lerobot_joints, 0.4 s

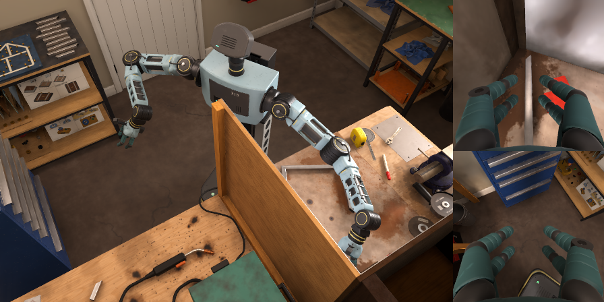R joints 56 79 -64 130 -133 97 14, 431 -390 95, 32 -47 -82, -82 -57 0, 46, tips 19 -31 131, 19 31 131, -19 31 131, -19 -31 131. L joints 21 72 -4 49 101 -62 36, 508 682 98, 70 -10 -71, -14 -99 0, 33, tips 19 25 131, 19 -24 131, -19 -25 131, -19 25 131. Torso joints 738. Base. Camera 1064 567 1454, -49 -30 -82, -51 86 -2
{"right_j1.pos": 55.6, "right_j2.pos": 79.4, "right_j3.pos": -63.7, "right_j4.pos": 130.4, "right_j5.pos": -133.2, "right_j6.pos": 96.8, "right_j7.pos": 13.6, "right_grip.pos": 41, "right_thumb_x.pos": 18.6, "right_thumb_y.pos": -30.8, "right_thumb_z.pos": 131.1, "right_index_x.pos": 18.6, "right_index_y.pos": 31.1, "right_index_z.pos": 131.1, "right_middle_x.pos": -18.6, "right_middle_y.pos": 31.0, "right_middle_z.pos": 130.8, "right_ring_x.pos": -18.6, "right_ring_y.pos": -31.3, "right_ring_z.pos": 130.7, "left_j1.pos": 20.9, "left_j2.pos": 72.4, "left_j3.pos": -3.7, "left_j4.pos": 49.0, "left_j5.pos": 100.7, "left_j6.pos": -62.2, "left_j7.pos": 36.2, "left_grip.pos": 29, "left_thumb_x.pos": 18.6, "left_thumb_y.pos": 24.5, "left_thumb_z.pos": 131.0, "left_index_x.pos": 18.6, "left_index_y.pos": -24.4, "left_index_z.pos": 131.1, "left_middle_x.pos": -18.6, "left_middle_y.pos": -24.6, "left_middle_z.pos": 130.6, "left_ring_x.pos": -18.6, "left_ring_y.pos": 24.6, "left_ring_z.pos": 130.6, "t1.pos": 737.8, "forward.pos": 0.0, "left.pos": 0.0, "turn_left.pos": 0.0}

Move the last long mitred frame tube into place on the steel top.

{"right_j1.pos": 55.6, "right_j2.pos": 79.3, "right_j3.pos": -63.7, "right_j4.pos": 130.3, "right_j5.pos": -133.2, "right_j6.pos": 96.9, "right_j7.pos": 13.5, "right_grip.pos": 41, "right_thumb_x.pos": 18.6, "right_thumb_y.pos": -30.7, "right_thumb_z.pos": 131.2, "right_index_x.pos": 18.6, "right_index_y.pos": 30.8, "right_index_z.pos": 131.1, "right_middle_x.pos": -18.6, "right_middle_y.pos": 30.8, "right_middle_z.pos": 130.8, "right_ring_x.pos": -18.6, "right_ring_y.pos": -31.1, "right_ring_z.pos": 130.7, "left_j1.pos": 23.2, "left_j2.pos": 68.2, "left_j3.pos": -5.1, "left_j4.pos": 44.2, "left_j5.pos": 99.5, "left_j6.pos": -60.6, "left_j7.pos": 31.6, "left_grip.pos": 30, "left_thumb_x.pos": 18.6, "left_thumb_y.pos": 24.8, "left_thumb_z.pos": 131.1, "left_index_x.pos": 18.6, "left_index_y.pos": -25.1, "left_index_z.pos": 130.6, "left_middle_x.pos": -18.6, "left_middle_y.pos": -25.4, "left_middle_z.pos": 130.7, "left_ring_x.pos": -18.6, "left_ring_y.pos": 25.4, "left_ring_z.pos": 130.7, "t1.pos": 737.8, "forward.pos": 0.1, "left.pos": 0.1, "turn_left.pos": 0.0}
